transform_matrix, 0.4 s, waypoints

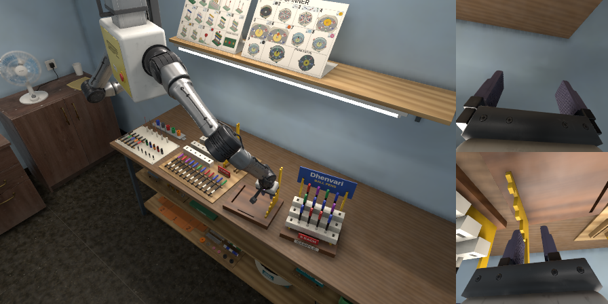R 336 -555 133, 30 13 -94, -42 91 -1, 32. L 271 407 304, 69 19 -70, -27 96 0, 94. Base. Camera -344 -1259 1171, 42 65 -63, 84 -55 -1
right matrix: -0.857 -0.416 0.303 0.336 -0.395 0.909 0.132 -0.555 -0.330 -0.006 -0.944 0.133; gripper: 0.032
left matrix: -0.672 -0.265 0.691 0.271 -0.185 0.964 0.190 0.407 -0.717 -0.001 -0.697 0.304; gripper: 0.094
base: 0.000 0.000 0.000

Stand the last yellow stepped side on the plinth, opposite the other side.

right matrix: -0.878 -0.363 0.312 0.348 -0.343 0.932 0.119 -0.403 -0.334 -0.002 -0.943 0.139
left matrix: -0.672 -0.266 0.692 0.271 -0.184 0.964 0.191 0.409 -0.718 0.001 -0.697 0.305
